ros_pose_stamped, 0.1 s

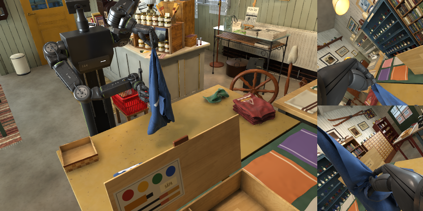R 582 153 309, 83 54 -10, 55 -84 0, 0, tips 18 60 93, 17 72 108, 5 28 99, -11 57 103, -23 58 92. L 641 140 572, 27 27 -92, -66 -65 -39, 0, tips 10 -40 103, 18 -38 104, 3 -43 106, -11 -38 102, -23 -40 92. Base. Camera 1544 -347 888, -75 41 -52, 51 85 -8
right_pose: {position: {x: 0.5818, y: 0.1527, z: 0.3095}, orientation: {x: -0.710, y: -0.212, z: -0.644, w: 0.190}}
right_gripper: {position: 0.0000}
right_thumb: {thumb_x: 0.0180, thumb_y: 0.0600, thumb_z: 0.0932}
right_index: {index_x: 0.0173, index_y: 0.0719, index_z: 0.1078}
right_middle: {middle_x: 0.0048, middle_y: 0.0279, middle_z: 0.0990}
right_ring: {ring_x: -0.0108, ring_y: 0.0566, ring_z: 0.1025}
right_little: {little_x: -0.0231, little_y: 0.0582, little_z: 0.0915}
left_pose: {position: {x: 0.6406, y: 0.1396, z: 0.5721}, orientation: {x: -0.904, y: 0.379, z: -0.074, w: 0.183}}
left_gripper: {position: 0.0000}
left_thumb: {thumb_x: 0.0101, thumb_y: -0.0397, thumb_z: 0.1029}
left_index: {index_x: 0.0177, index_y: -0.0376, index_z: 0.1039}
left_middle: {middle_x: 0.0033, middle_y: -0.0427, middle_z: 0.1058}
left_ring: {ring_x: -0.0105, ring_y: -0.0385, ring_z: 0.1024}
left_little: {little_x: -0.0230, little_y: -0.0401, little_z: 0.0921}
base: {forward: 0.0000, left: 0.0000, turn_left: 0.000}

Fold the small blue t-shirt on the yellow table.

right_pose: {position: {x: 0.5819, y: 0.1527, z: 0.3095}, orientation: {x: -0.710, y: -0.212, z: -0.644, w: 0.191}}
right_thumb: {thumb_x: 0.0181, thumb_y: 0.0703, thumb_z: 0.0847}
right_index: {index_x: 0.0173, index_y: 0.0603, index_z: 0.1078}
right_middle: {middle_x: 0.0045, middle_y: 0.0273, middle_z: 0.0991}
right_ring: {ring_x: -0.0104, ring_y: 0.0571, ring_z: 0.1025}
right_little: {little_x: -0.0231, little_y: 0.0583, little_z: 0.0915}
left_pose: {position: {x: 0.6407, y: 0.1398, z: 0.5723}, orientation: {x: -0.904, y: 0.379, z: -0.074, w: 0.183}}
left_thumb: {thumb_x: 0.0192, thumb_y: -0.0737, thumb_z: 0.0780}
left_index: {index_x: 0.0151, index_y: -0.0193, index_z: 0.0923}
left_middle: {middle_x: 0.0044, middle_y: -0.0293, middle_z: 0.0981}
left_ring: {ring_x: -0.0105, ring_y: -0.0391, ring_z: 0.1022}
base: {forward: 0.0000, left: 0.0001, turn_left: 0.000}
